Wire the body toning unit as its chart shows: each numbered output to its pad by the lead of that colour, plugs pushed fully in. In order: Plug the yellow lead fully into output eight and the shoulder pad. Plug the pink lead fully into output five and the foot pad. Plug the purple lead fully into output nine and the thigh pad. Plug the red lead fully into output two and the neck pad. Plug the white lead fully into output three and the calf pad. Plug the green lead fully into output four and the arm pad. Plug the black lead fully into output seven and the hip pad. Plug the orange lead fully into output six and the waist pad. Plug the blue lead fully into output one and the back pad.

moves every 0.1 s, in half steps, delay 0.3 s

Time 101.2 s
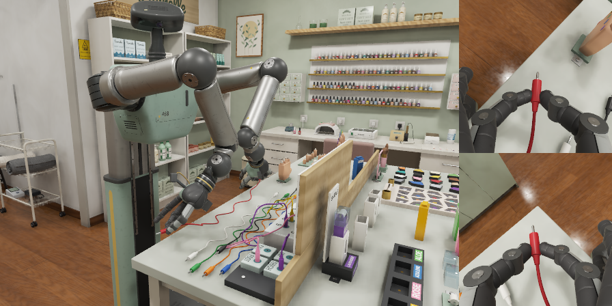C513 R464602457446572456460524588005t500488644i523578645m500511646r477578645e477490455 L536602578516571569597475504005t500513644i523422645m500490646r477416642e541488562

R579468521517502468500t500524487m500464477 L547472475465498499500
R581468520518502466500 L549470474463498499500e515482610
R580468521516502465500 L548472476464500497500e516500615
R582468522516502465500 L550472477464498497500e510506612
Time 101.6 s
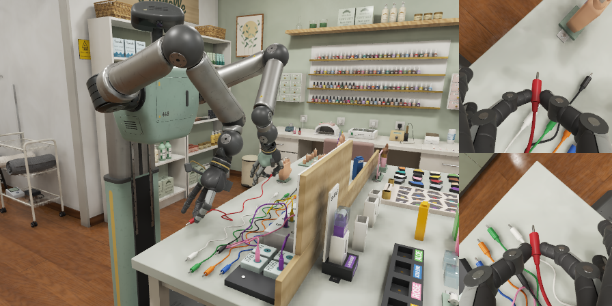C513 R481596461463586465467523591005t500488644i523578645m500511646r477578645e471482451 L546597573515585550597477511005t500513644i523422645m500490646r477421645e544478577

R580468521517502468500 L548472476465498499500e506518606
R578470518517502468500 L547472475466498498500e502526602
R578470518518502466500 L547472475464498497500e498538600
R579470519518504466500 L549472474464498497500e497550598
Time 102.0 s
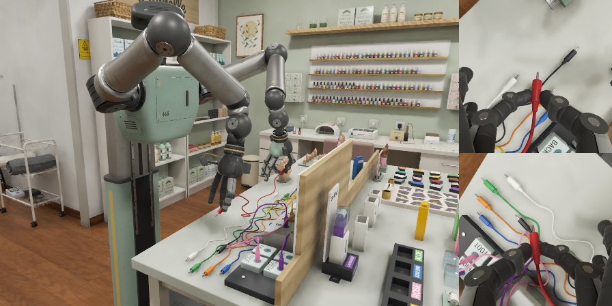C513 R502588466488597478474518595005t500488644i523578645m500511646r477578645e462475445 L558591566515596522596480519005t500513644i523422645m500490646r477421645e547477608

R579470521518504466500 L548474476466498498500e494548581
R579470519516502465500 L551478475465498499500e489542572
R584472519516502465500 L554478470463500499500e489548563
R587474522518502466500 L557480467463500499500e490546550
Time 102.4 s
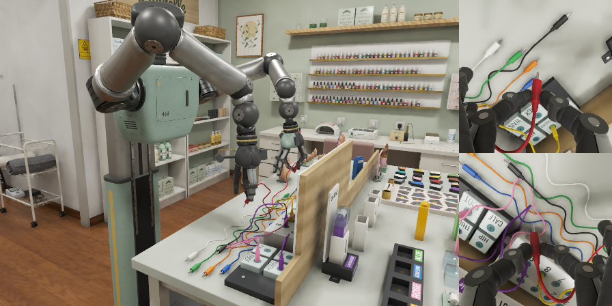C513 R520582471512599491480511597005t500488644i523578645m500511646r477578645e457475440 L569585560516599497596485525005t500513644i523422645m500490646r477421645e546486628

R589480521518502466500 L560484466463498499500e491534533
R594484521517502468500 L566488462464498497500
R596492522513502471500 L572494458464498497500
R597500524512502473500e534538511 L578500454464498497500
